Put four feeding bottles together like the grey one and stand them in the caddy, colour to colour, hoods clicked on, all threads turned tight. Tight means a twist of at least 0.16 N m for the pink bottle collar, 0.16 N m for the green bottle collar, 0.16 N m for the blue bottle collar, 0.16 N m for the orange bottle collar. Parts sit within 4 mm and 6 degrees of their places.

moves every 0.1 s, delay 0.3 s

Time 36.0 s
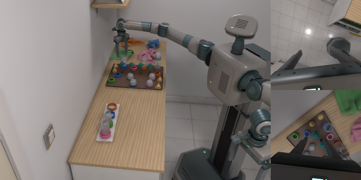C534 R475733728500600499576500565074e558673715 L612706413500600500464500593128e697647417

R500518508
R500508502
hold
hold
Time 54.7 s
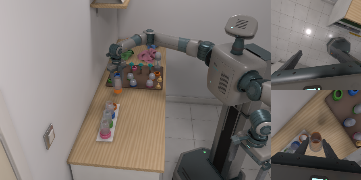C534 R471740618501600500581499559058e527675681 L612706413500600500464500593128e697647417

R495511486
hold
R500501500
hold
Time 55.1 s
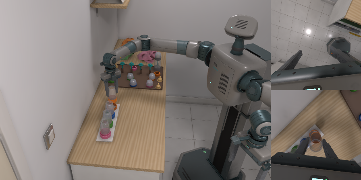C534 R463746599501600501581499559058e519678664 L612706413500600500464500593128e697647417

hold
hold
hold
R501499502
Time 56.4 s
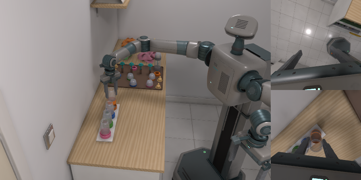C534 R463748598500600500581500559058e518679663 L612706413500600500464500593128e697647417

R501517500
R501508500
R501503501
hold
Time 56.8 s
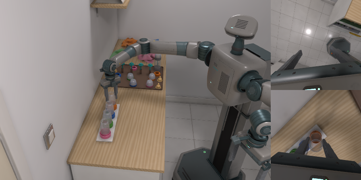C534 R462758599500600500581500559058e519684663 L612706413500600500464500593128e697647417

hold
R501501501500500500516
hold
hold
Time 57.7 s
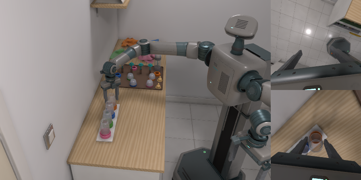C534 R463760599500600500581500559074e519685663 L612706413500600500464500593128e697647417

R500455501
R502439505
R503433520
R506440539e510470526 Le499498500
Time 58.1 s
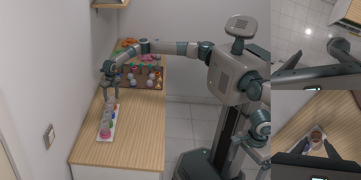C534 R462756599500600500581500559074e519684663 L612706413500600500464500593128e697647417

R507460560
R508480574
R509495582
R509501584500500500465
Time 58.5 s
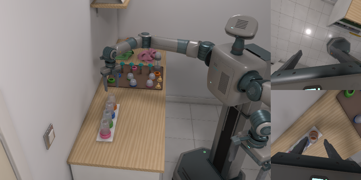C534 R463734606500600500581500559074e520674668 L612706413500600500464500593128e697647417

R510503584
R510503584
R510503583
R510503583
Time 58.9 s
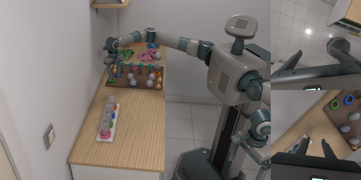C534 R466732634500600500581501559040e530672686 L612706413500600500464500593128e697647417

R510504583
R509504584
R509504584
R509504583
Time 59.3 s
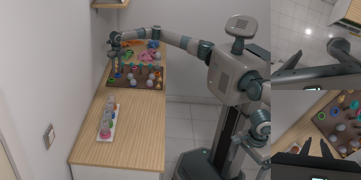C534 R468733662500600499581501559039e542674701 L612706413500600500464500593128e697647417

R510506583501500500500
R510509582
R510515580
R508519573
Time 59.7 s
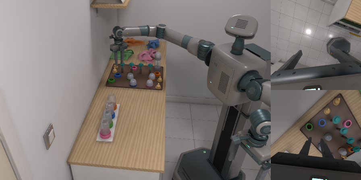C534 R471735691500600499581501559039e553674711 L612706413500600500464500593128e697647417

R507522555
R504521534
R503515516
hold
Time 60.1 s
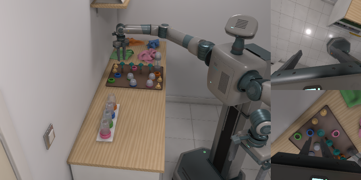C534 R474741718500600499581500559039e559675715 L612706413500600500464500593128e697647417

hold
hold
hold
hold
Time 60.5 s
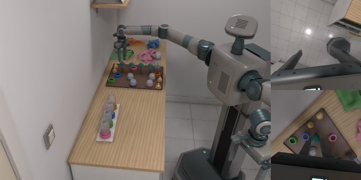C534 R474746724500600500581500559039e559677716 L612706413500600500464500593128e697647417

R500499499e497497499
R500499498
hold
hold
hold
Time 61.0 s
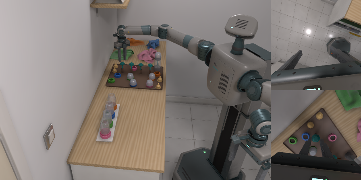C534 R474746724500600500581500559039e559676716 L612706413500600500464500593128e697647417

hold
R502505500
R502512500
R502517500
R502516500
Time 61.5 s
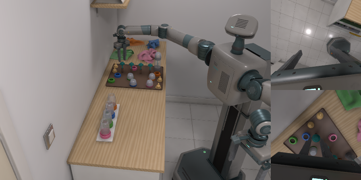C534 R474746724500600500581500559039e559676715 L612706413500600500464500593128e697647417

R501511500
hold
hold
R501499499500500500480
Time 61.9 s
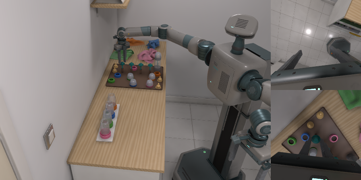C534 R474751724500600500581500559039e559677715 L612706413500600500464500593128e697647417

hold
hold
R501500500
hold
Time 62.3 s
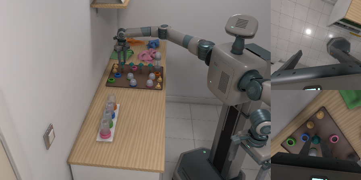C534 R474752724500600500581500559037e559677715 L612706413500600500464500593128e697647417

hold
R501490500
R501478500
R501457500
R501442496
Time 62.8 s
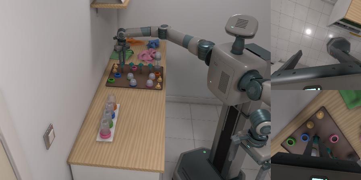C534 R475752724500600500581500559023e559677715 L612706413500600500464500593128e697647417

R499442477
R497453454
R494468435
R493478425e484493488 Le499500500
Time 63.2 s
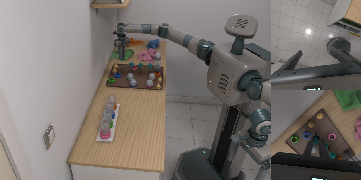C534 R474738723500600500581500559023e559675716 L612706413500600500464500593128e697647417

R493483421
R494485420
R494487420
R494488420
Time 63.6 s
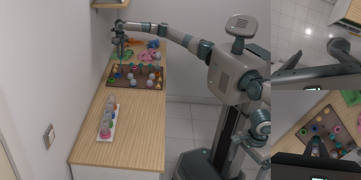C534 R472727701500600501581500559023e556672714 L612706413500600500464500593128e697647417

R494488420
R493488420e468493468
R493488420
R493488420
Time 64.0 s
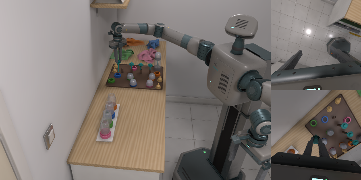C534 R470722674500600501581500559023e548671707 L612706413500600500464500593128e697647417

R493489420
R493489420
R493490420
R493492421
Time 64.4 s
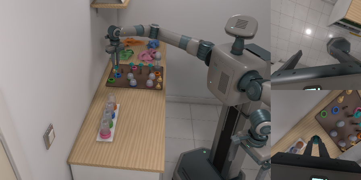C534 R467719646500600501581500559023e537668695 L612706413500600500464500593128e697647417

R494495422e471492444
R494499427
R496504443
R497508462
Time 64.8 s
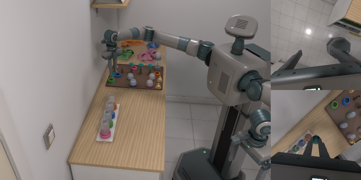C534 R464716618500600501581499559023e526666678 L612706413500600500464500593128e697647417

R499507481
hold
hold
hold
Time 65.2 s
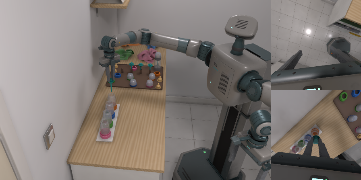C534 R463717599500600501581499559023e519665663 L612706413500600500464500593128e697647417

hold
hold
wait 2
R501500503
hold
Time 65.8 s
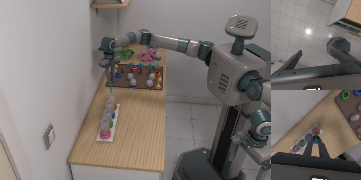C534 R463718598500600500581500559023e518666661 L612706413500600500464500593128e697647417

hold
R501499502
hold
hold
R501509501
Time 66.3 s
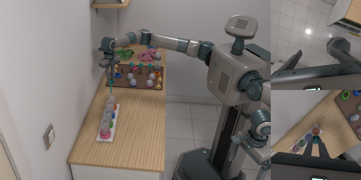C534 R463718598500600500581500559023e518666662 L612706413500600500464500593128e697647417

R501521501
R501540501
R500553501
R500555502
R501547501
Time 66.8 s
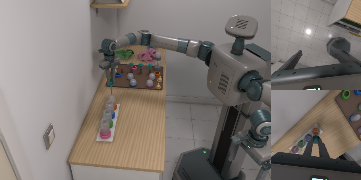C534 R463723598500600500581500559023e518667662 L612706413500600500464500593128e697647417

R501532501
R501519501
R501509501
hold
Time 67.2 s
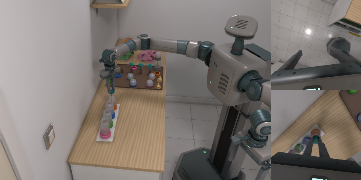C534 R463740599500600500581500559023e518676663 L612706413500600500464500593128e697647417

hold
hold
R501498501
R501496501
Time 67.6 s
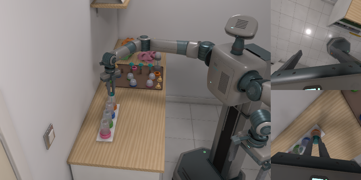C534 R463744598500600500581500559023e519678663 L612706413500600500464500593128e697647417

R501495501
R501495501
R501496501
hold
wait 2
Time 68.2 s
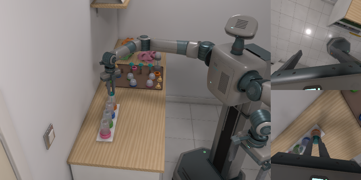C534 R463743599500600500581500559023e519678663 L612706413500600500464500593128e697647417

R500500501
R501502501
R501503501
R501504501
hold
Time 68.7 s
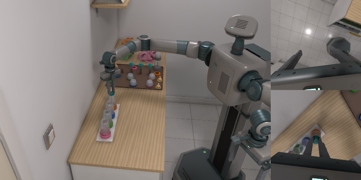C534 R463743599500600500581500559023e518678663 L612706413500600500464500593128e697647417

hold
hold
hold
R501493501
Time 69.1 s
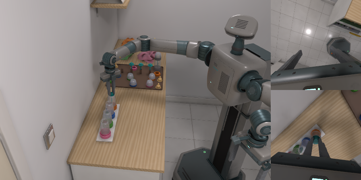C534 R463744599500600500581500559023e519678663 L612706413500600500464500593128e697647417

R501485501
R501475501
R501468501
R501464501
R501463501
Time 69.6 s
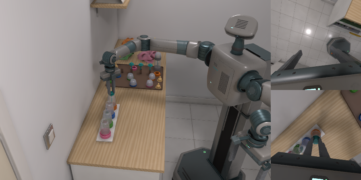C534 R463741599500600500581500559023e518677663 L612706413500600500464500593128e697647417

R501462501
R500464501
R501468501
R501475501
